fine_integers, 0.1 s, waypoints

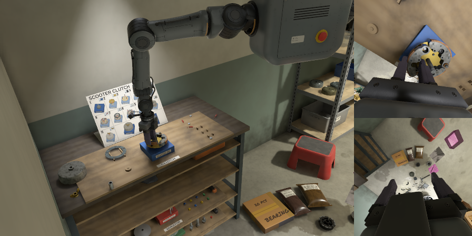R 453 -486 361, 0 0 -100, 0 -100 0, 94. L 176 600 112, 0 0 -100, 76 -65 0, 32. Base. Camera -985 657 899, 85 -15 -50, -21 -98 -7
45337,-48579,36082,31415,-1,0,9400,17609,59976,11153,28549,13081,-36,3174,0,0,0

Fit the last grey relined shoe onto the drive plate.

45305,-48569,36155,31416,-1,1,9400,17668,59975,10437,28511,13166,-24,0,1,2,-11
